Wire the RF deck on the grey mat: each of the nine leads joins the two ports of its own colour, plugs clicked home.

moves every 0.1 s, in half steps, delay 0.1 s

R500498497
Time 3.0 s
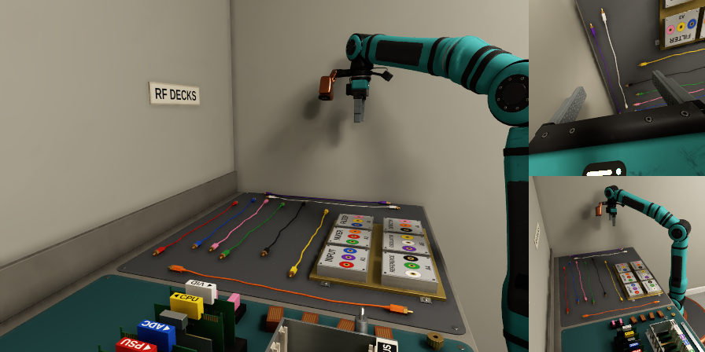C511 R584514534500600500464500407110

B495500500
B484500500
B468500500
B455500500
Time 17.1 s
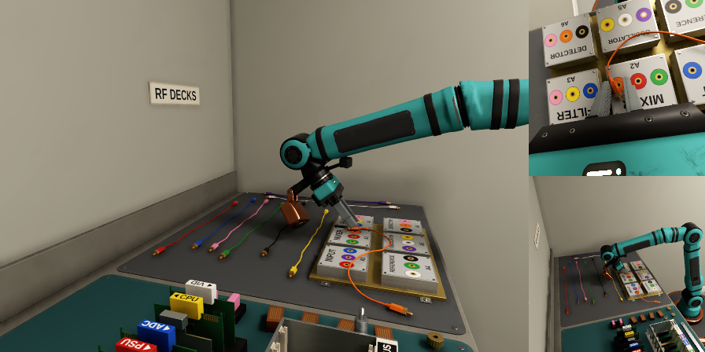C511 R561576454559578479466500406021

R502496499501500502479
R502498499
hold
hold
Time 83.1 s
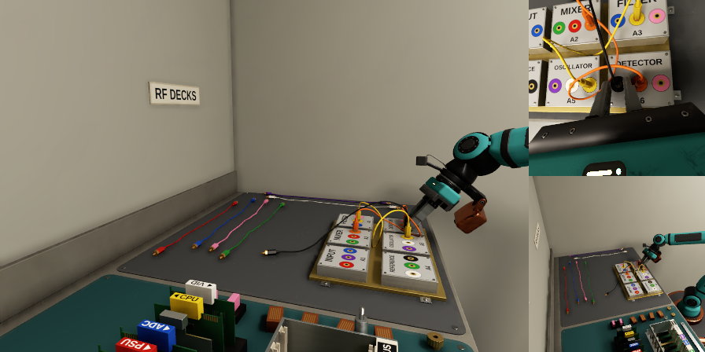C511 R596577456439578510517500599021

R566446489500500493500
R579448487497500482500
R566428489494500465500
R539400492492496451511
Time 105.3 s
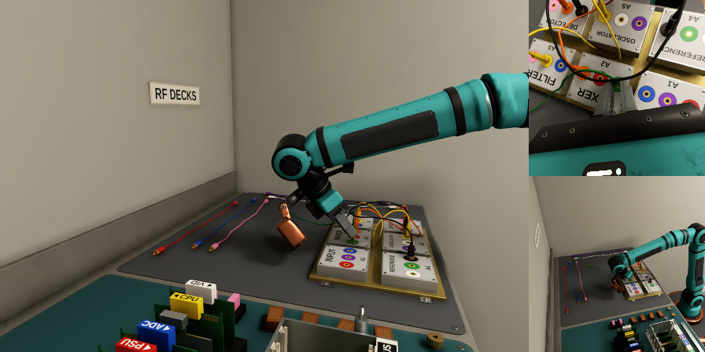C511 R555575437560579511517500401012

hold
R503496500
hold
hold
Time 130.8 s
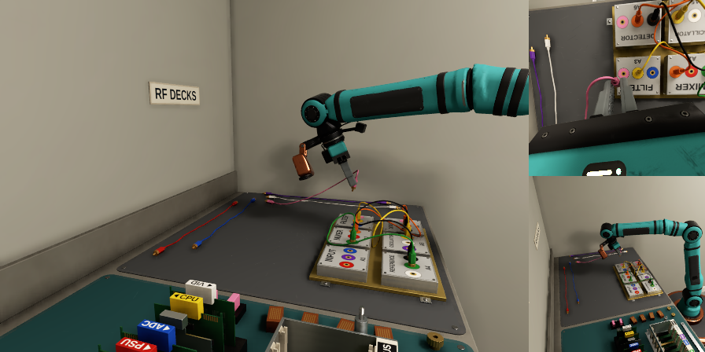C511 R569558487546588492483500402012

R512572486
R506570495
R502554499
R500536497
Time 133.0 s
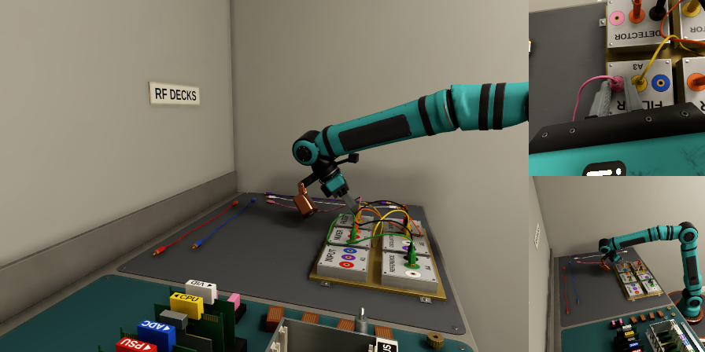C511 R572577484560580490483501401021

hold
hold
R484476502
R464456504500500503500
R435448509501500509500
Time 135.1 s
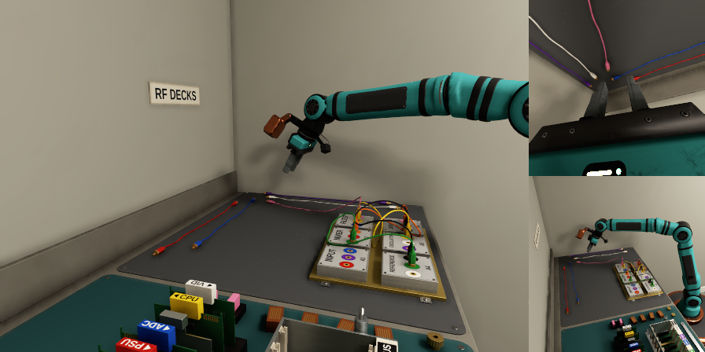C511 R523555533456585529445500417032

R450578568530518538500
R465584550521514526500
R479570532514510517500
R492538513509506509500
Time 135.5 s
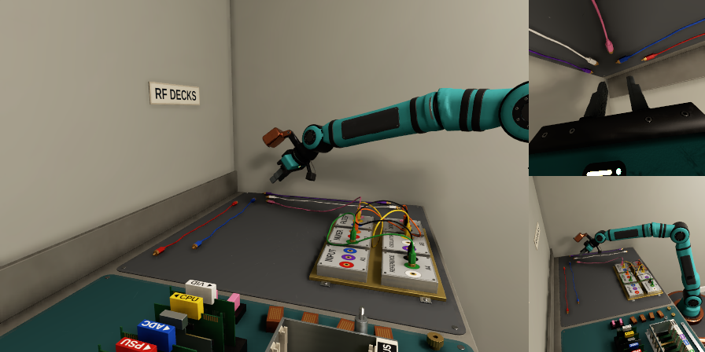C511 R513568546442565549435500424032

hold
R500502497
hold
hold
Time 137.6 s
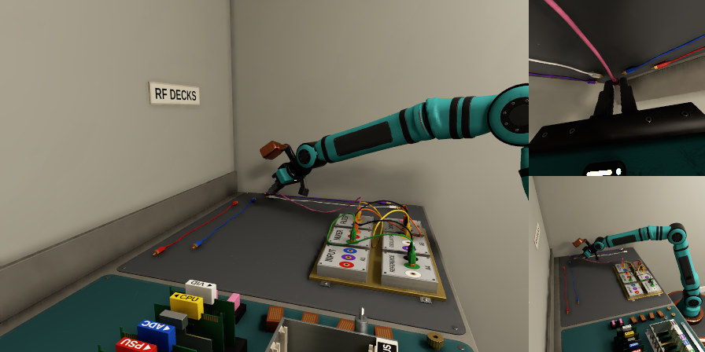C511 R513571547450566557425499434012

R558372454482544486500
R571390444478552486500
R581414437473558487500
R587444430472562488500
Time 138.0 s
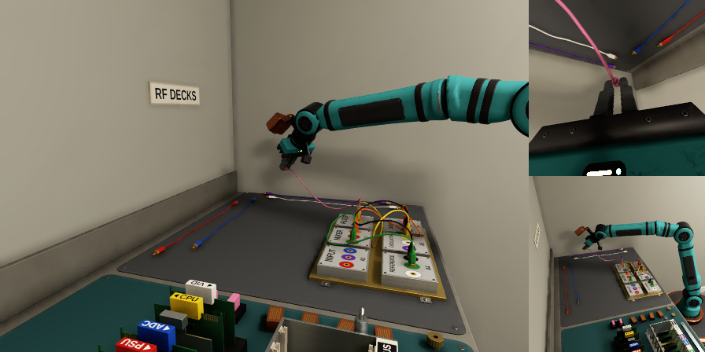C511 R523552539471575559410499457012

R591470427469562491500
R591490425467562492500
R593496423467562495500
R592502422466562500500
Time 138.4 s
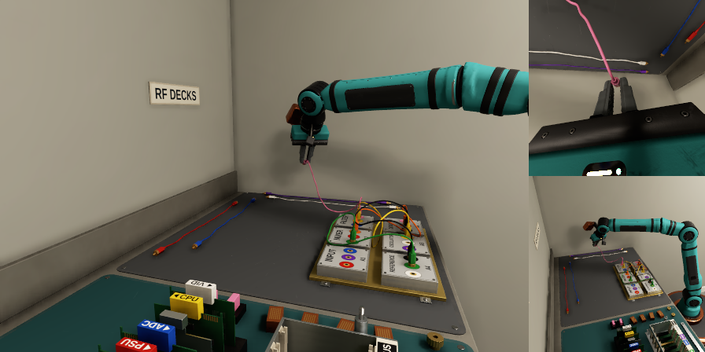C511 R540546526497587550400499496012

R592502422465562503500
R592500422466562507500
R590502423467562509500
R590500423469560512500
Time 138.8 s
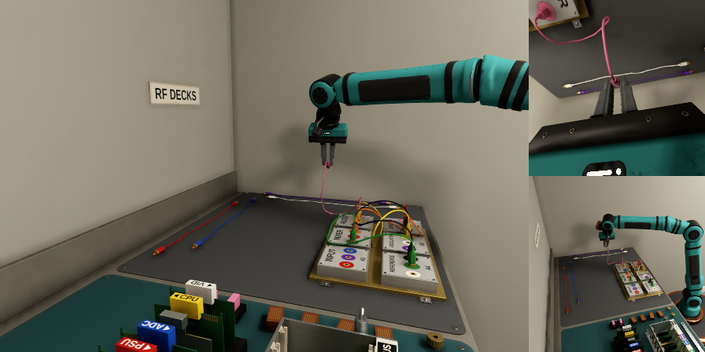C511 R557547512510595529407498536012

R590500423469560515500
R590500423471560518500
R590500423474562521500
R590500423478562524500
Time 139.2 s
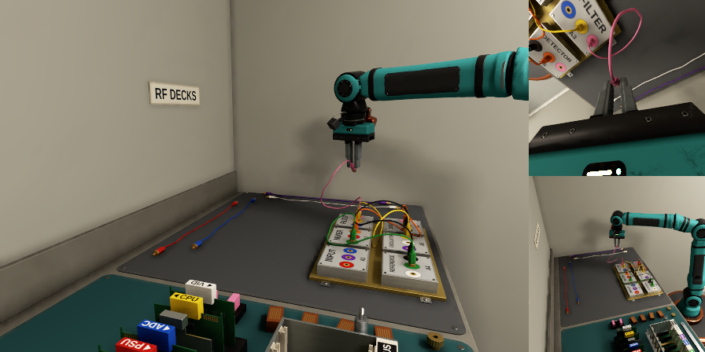C511 R575547497505600506432499573012

R590498423480562527500
R590500423483560527500
R590504423487560529500
R593516423489558530500
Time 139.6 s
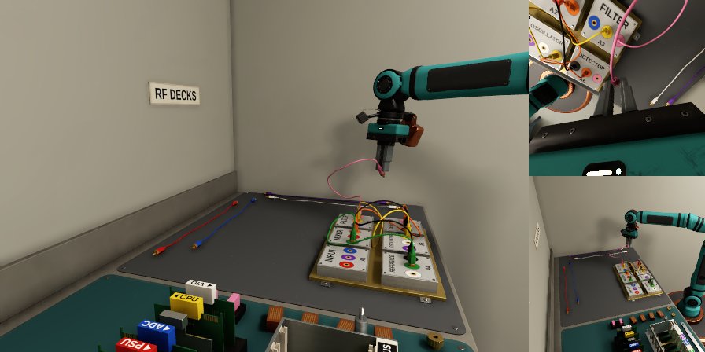C511 R590547484489599496461499592012

R593530423493556527500
R581542434496546522500
R561546448499534516500
R535532470499518508500
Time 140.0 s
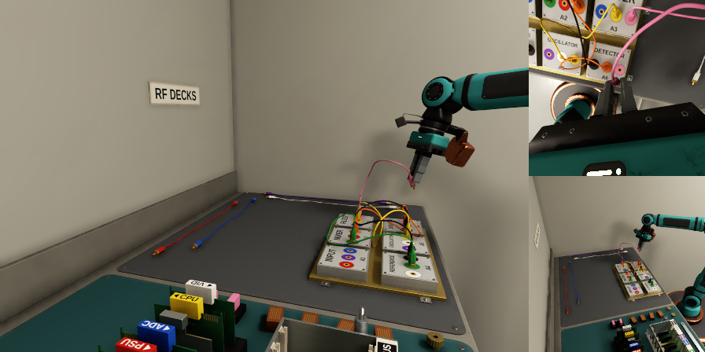C511 R606554471471596499495499600012

hold
hold
hold
R502498499
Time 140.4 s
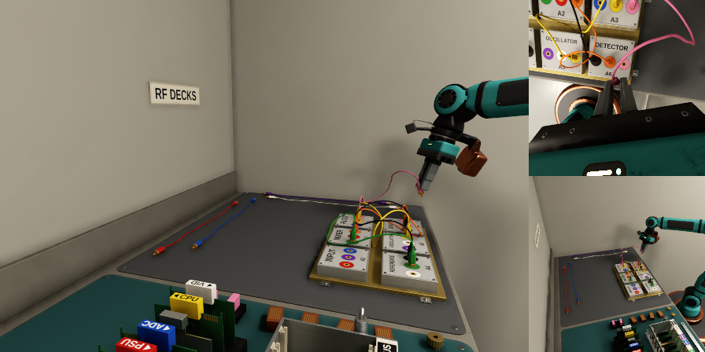C511 R609557469469595500500500600012

hold
hold
hold
hold
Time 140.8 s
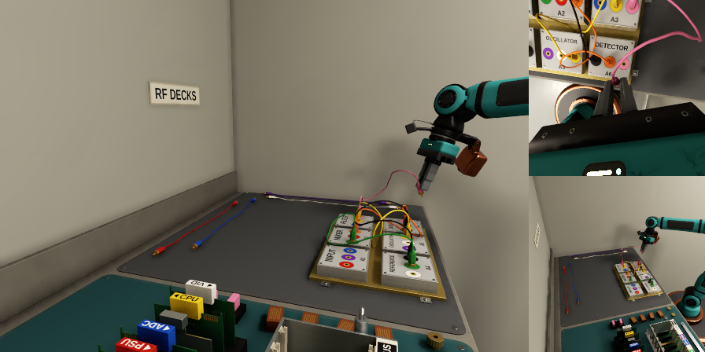C511 R609557469469595500500500600012

hold
hold
hold
hold
R490500507500500517500
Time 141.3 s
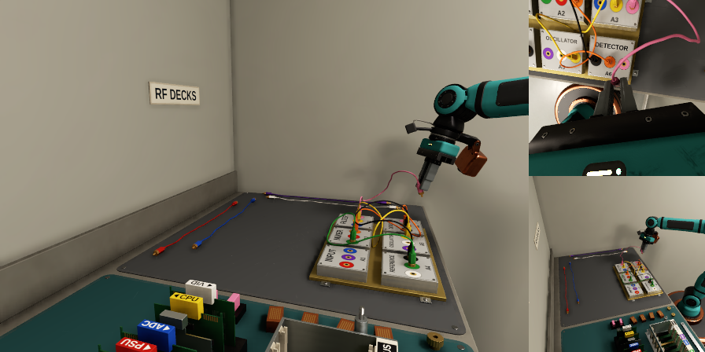C511 R609557469469595500500500600012

R479506515498500536500
R470514519497500551500
R469526522499500553500
R479552515500502537500
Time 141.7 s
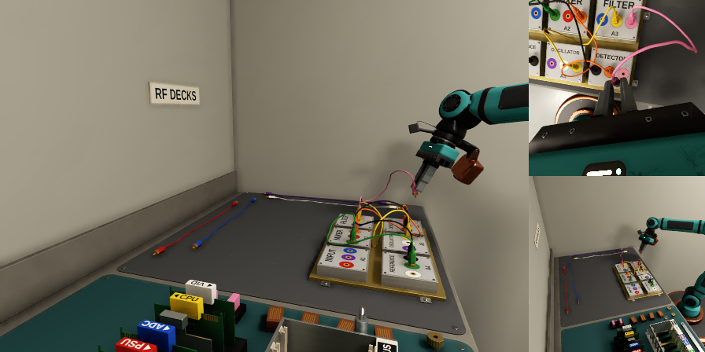C511 R605558471452588499499501600012

R491574509
R498572501
R502556499
R502536499500500500500
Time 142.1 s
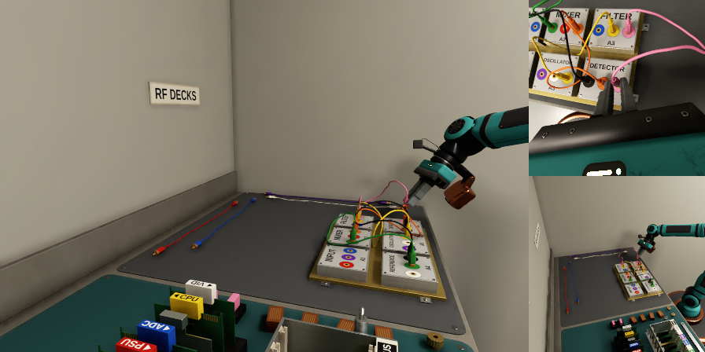C511 R602570473438579499500501600012

R502526499
R499520498
R499520498
R497522500
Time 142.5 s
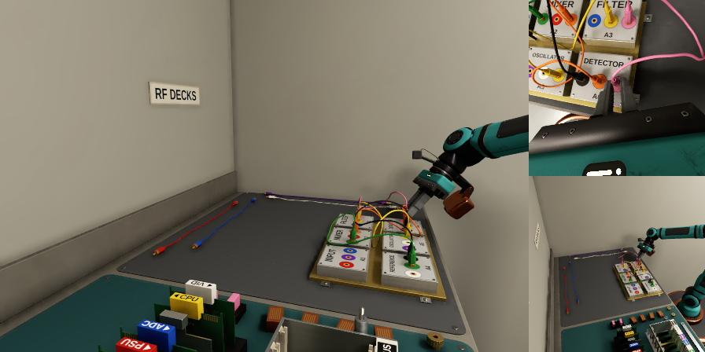C511 R602576473438578499500501600012

R497526500
R494524499
R497518500
hold
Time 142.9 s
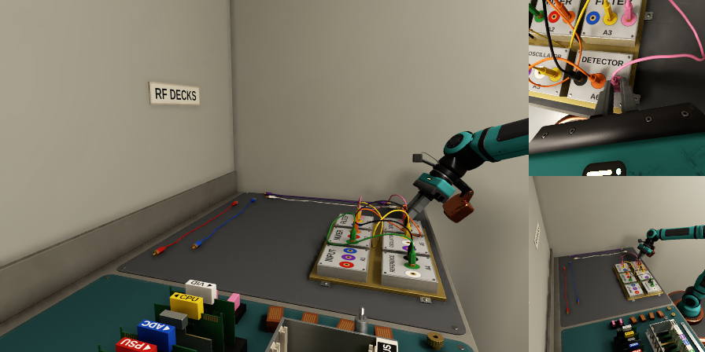C511 R602578473437578499500501600012

hold
hold
hold
R500506500
R502498499
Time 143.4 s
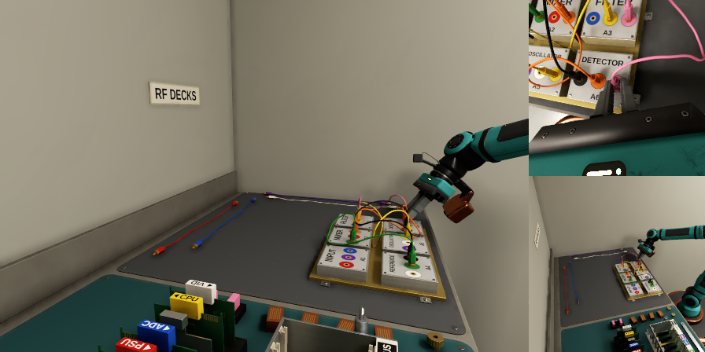C511 R602578473437577499500501600012

R503496498
hold
hold
R503496498500500500510
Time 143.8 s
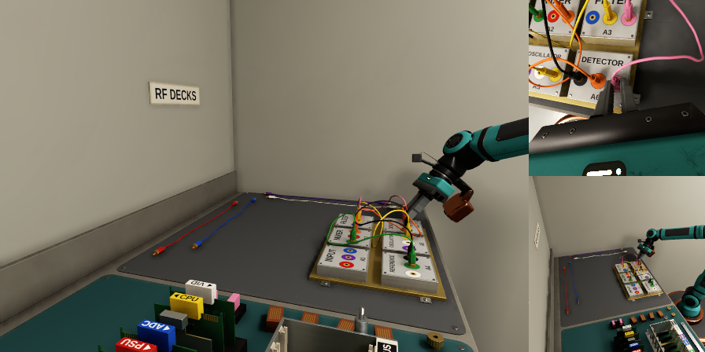C511 R602578473438578499500501600012

R503496498500500500509
hold
hold
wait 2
R520476500
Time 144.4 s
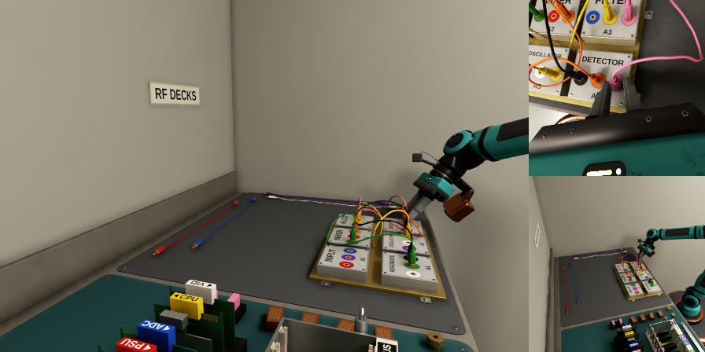C511 R602578473438579499500501600021

R542456500500500497500
R568446498501500492500
R579448497500500483500
R566426499500500466500
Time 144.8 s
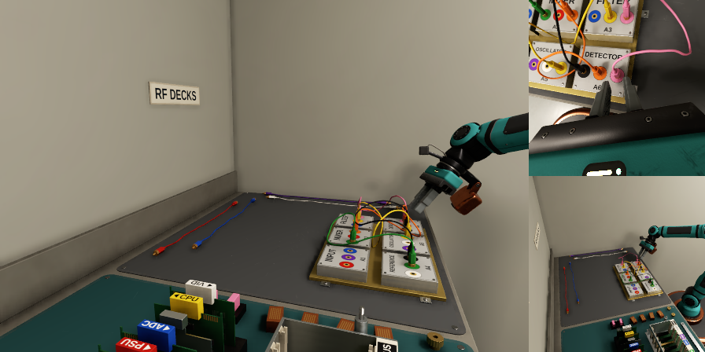C511 R609572473440580499500501600021

R538400502499498451511
R494384516500494456500
R456388532501488467500
R425412549501484477500
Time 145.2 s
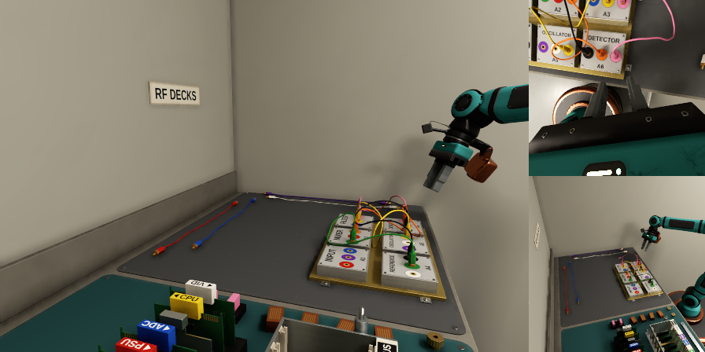C511 R617555473461592499499501600032

R404434559502478479500
R392460565504474475500
R385478570505470472500
R383490570508468470500
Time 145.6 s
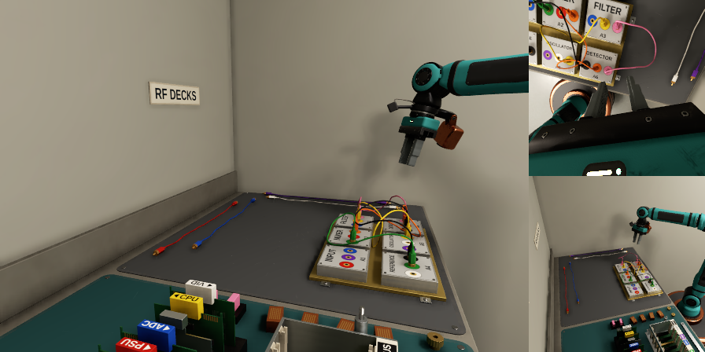C511 R601542484477597496486501599032

R383496570509468469500
R384498568511466467500
R384500568512466469500
R383500570515466470500
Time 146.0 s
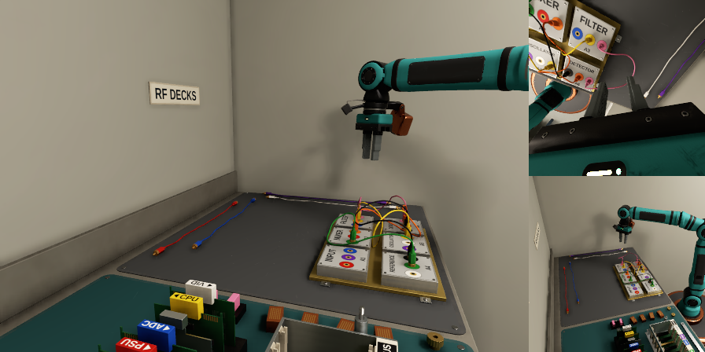C511 R580540498498600498466501594032

R381498571516466471500
R381498571519466472500
R381500571520466473500
R379500572523464474500
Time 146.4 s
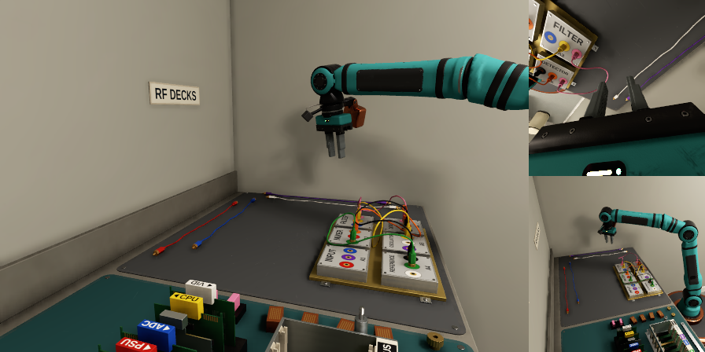C511 R555540514519597512445501583032

R379498575525464472500
R379498575526464474500
R378500573527464476500
R378500573531464478500
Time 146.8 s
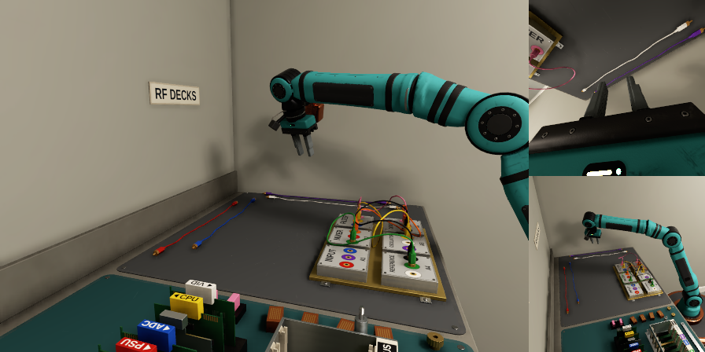C511 R536540526530591529429501571032

R376502574532464479500
R376510574533464481500
R382526572533464484500
R398558561531466485500
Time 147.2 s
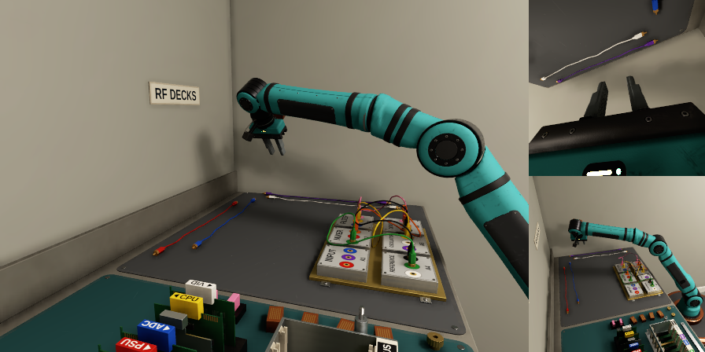C511 R513541541533579552415501553032

R421588547527472490500
R440614533521476492500
R454622525518480494500
R467608516515486497500
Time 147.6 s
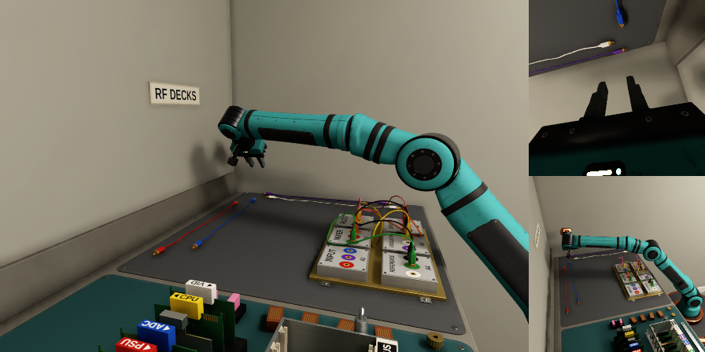C511 R497556551528566570407500537032

R480582510509490499500
R490544503
hold
hold
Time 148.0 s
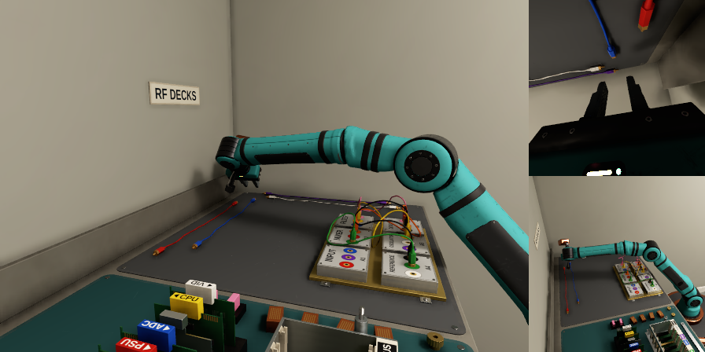C511 R493573554524561576405500530032

hold
R507546510
R510588520
R508588519
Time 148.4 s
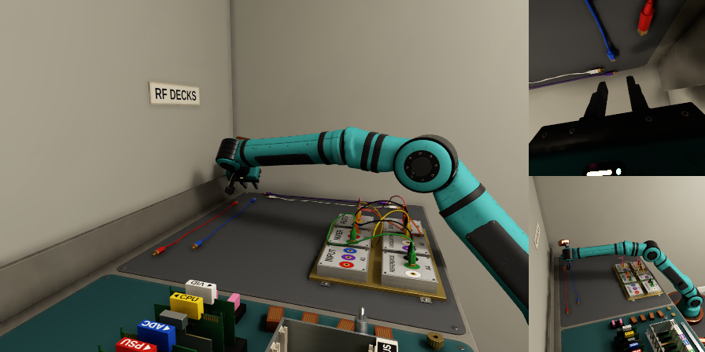C511 R493578555524561576405500530032

R505546506500500500468
hold
hold
hold
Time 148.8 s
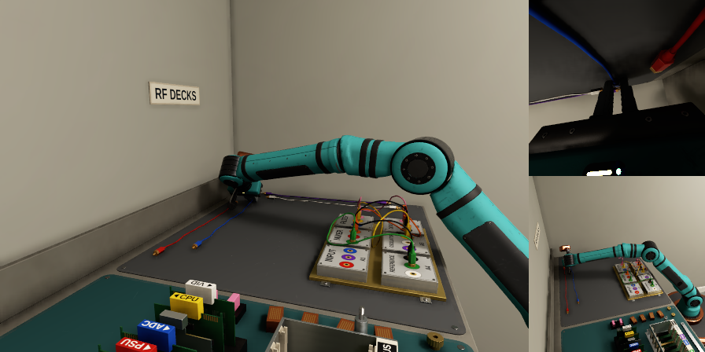C511 R494587557524561576405500530013

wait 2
R504468495497496502500
R509436489494492502500
R521396475488486504500
R531382461484480504500
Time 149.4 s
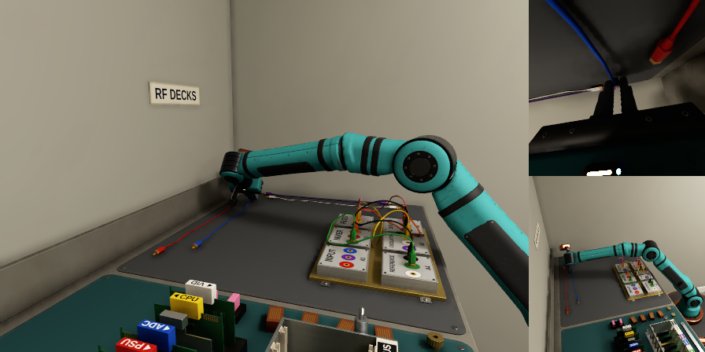C511 R495580556521563575404500527012

R541376448479472505500
R550384439474468504500
R562404426468462503500
R571426414461456501500
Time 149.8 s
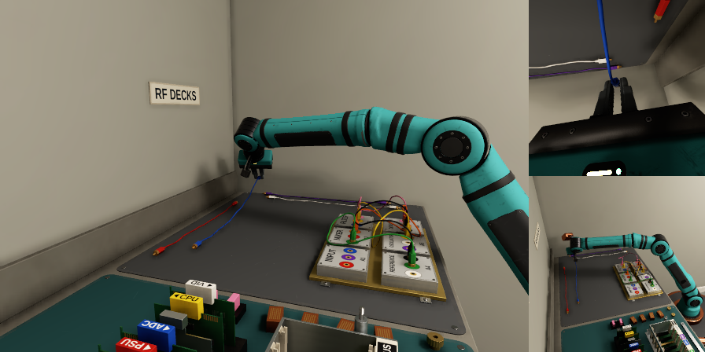C511 R502559546506574567400500509012

R578452402457452499500
R581474400457450494500
R582492399457450492500
R582498399456450487500
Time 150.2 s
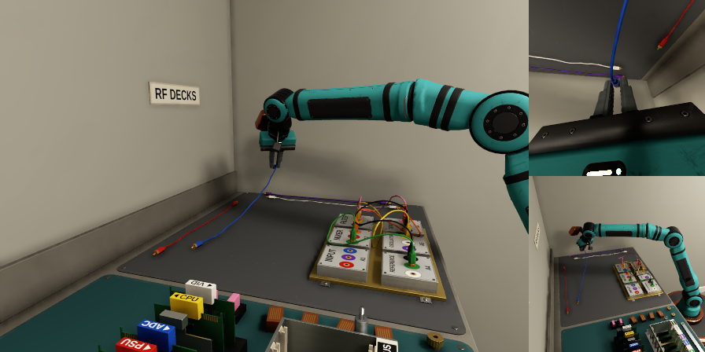C511 R515551531492587548402501482012

R584500398458450483500
R584500398459448480500
R586500397461448476500
R587500398463450472500
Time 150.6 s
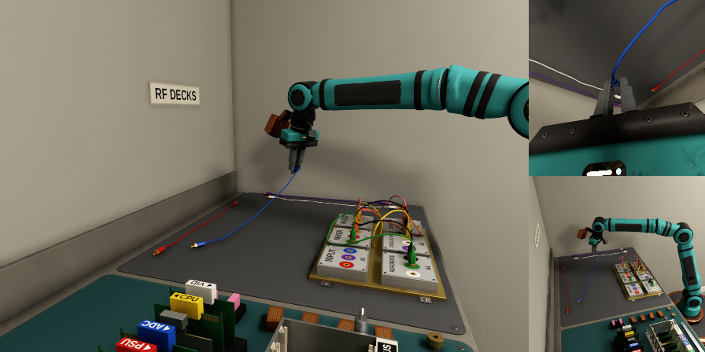C511 R530551512489597520413501451012

R586500397465450468500
R586500397468450466500
R589510394472450464500
R592518395474452464500
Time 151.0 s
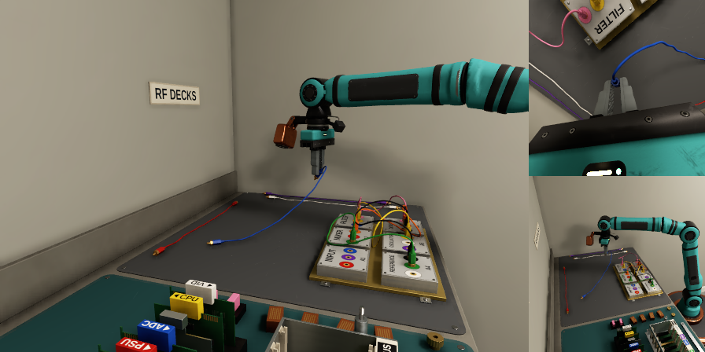C511 R545551493504600497434500425012

R581526407481462470500
R564528427488474477500
R537522456495486486500
hold
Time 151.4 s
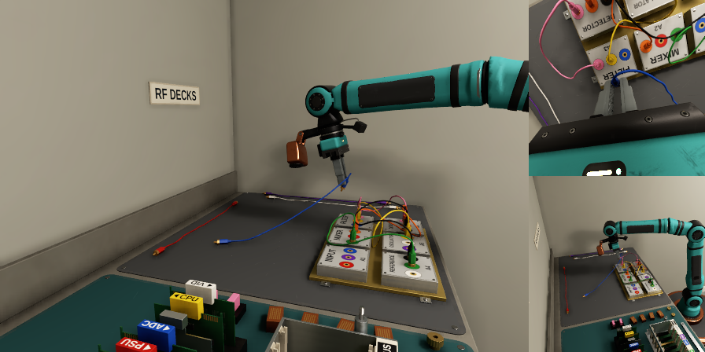C511 R560556476525596488456500410012

hold
R502498499499500498500
R502498499
hold
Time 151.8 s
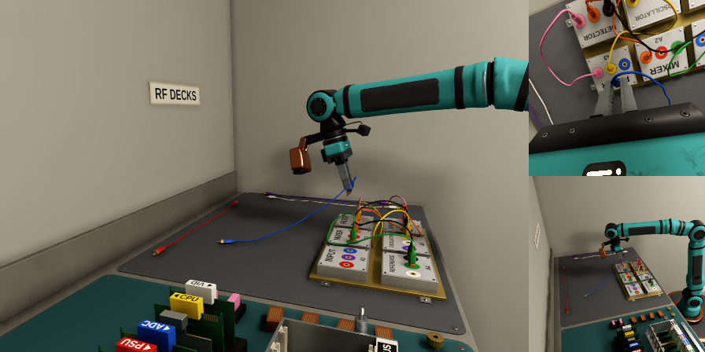C511 R562557474528595487458500409012

R502498496500500497500
R508500487494500485500
R514502475486500471500
R519510464482500461500
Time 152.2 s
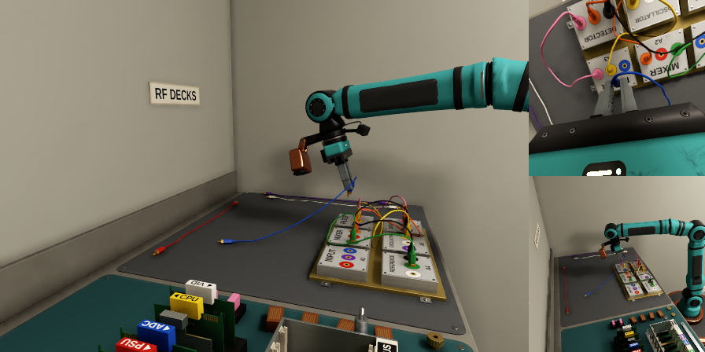C511 R563557473531594486458500409012

R522522462483502463500
R516550471485502469500
R508572487488500477500
R502574496
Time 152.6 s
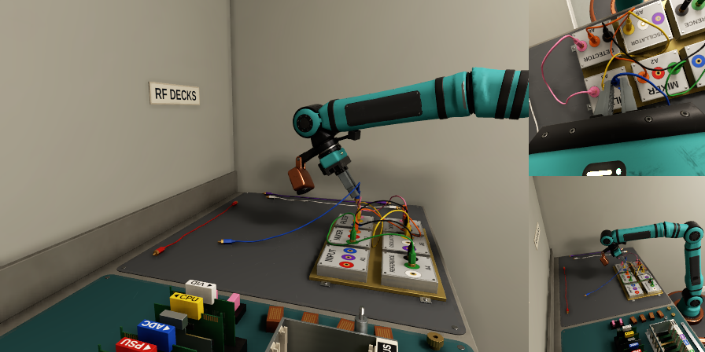C511 R566562467551583476458500409012

R499556498498500494500
R502534496
R500524497
R503522498
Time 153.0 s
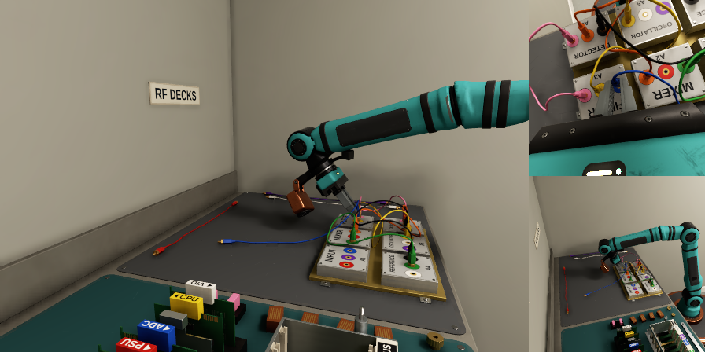C511 R566574467556578474458500409012

R503520498
R505522496
R506526498
R506524498
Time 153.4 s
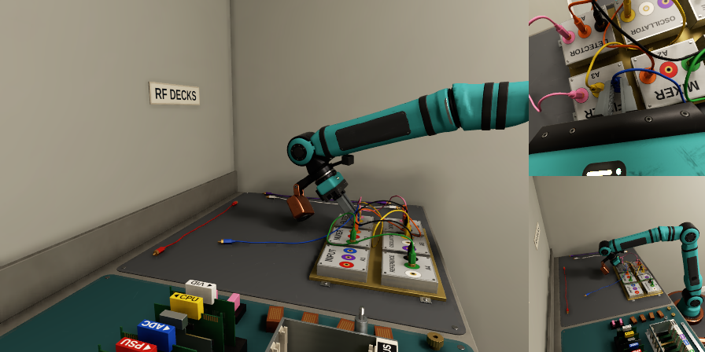C511 R566577467556578474458500409012

hold
R505516496
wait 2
R503506498
R500498500
R500496500
hold
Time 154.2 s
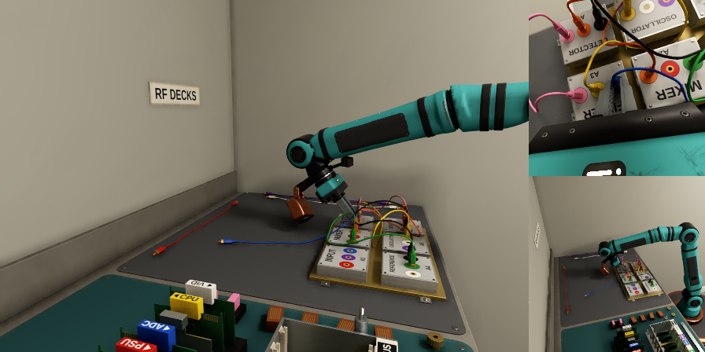C511 R566578467557578474458500409012

hold
R500496500501500502510
R500496500501500502509
hold
